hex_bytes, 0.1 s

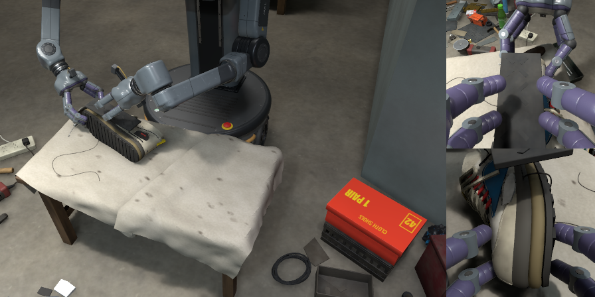R -479 906 1145, 57 63 -53, -68 0 -73, 61, tips 22 -39 176, 22 42 176, -22 41 176, -22 -34 176. L -379 807 1064, -67 65 36, 50 5 86, 31, tips 22 26 176, 22 -25 176, -22 -30 177, -22 31 177. Camera 1372, -1 69 73, 100 1 0

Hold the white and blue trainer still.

800800800800800800B0F8008008008008008008008008008008008007E2800818800800800CAB800800800800800800800800800800800800
